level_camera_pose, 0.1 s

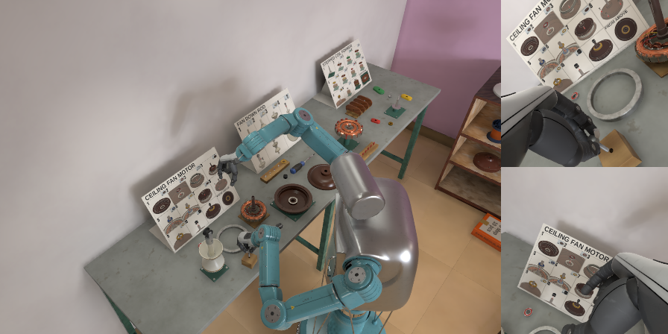R -134 1111 1064, -16 94 -30, -71 10 70, 31, tips 15 15 124, 15 79 125, 7 44 74. L -59 1386 923, 0 100 1, 87 0 -49, 6, tips 15 -36 124, 24 -57 126, 6 -55 125. Base. Camera 1488, -3 70 71, 100 4 0
R466778516484594470429510570031t500500500i500500500m500500500 L485847481500600501587500451006t500500500i500500500m500500500 B500500500

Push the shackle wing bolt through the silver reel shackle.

L485842480505599513593500462000t501485495i498509497m500506496
